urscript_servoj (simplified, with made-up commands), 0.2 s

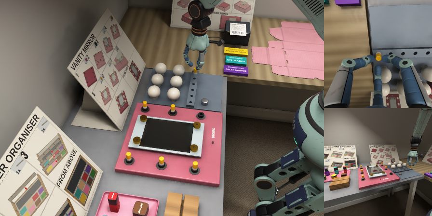R joints 31 42 93 6 39 -94, 445 -285 65, 0 0 -100, 53 85 0, 22, tips 0 -19 146, 17 10 147, -16 10 146. Torso joints 277. Base. Camera 407 822 841, 12 -72 -68, -99 -17 1
servoj([0.5449, 0.7261, 1.6259, 0.1079, 0.6761, -1.6418])
rq_move(215)
set_thumb([0.000, -0.019, 0.146])
set_index([0.017, 0.010, 0.147])
set_middle([-0.016, 0.010, 0.146])
set_torso([0.277])
set_base([0.000, 0.000, 0.0000])

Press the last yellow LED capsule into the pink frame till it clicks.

servoj([0.5417, 0.7425, 1.6217, 0.1075, 0.6628, -1.6389])
set_middle([-0.017, 0.010, 0.146])
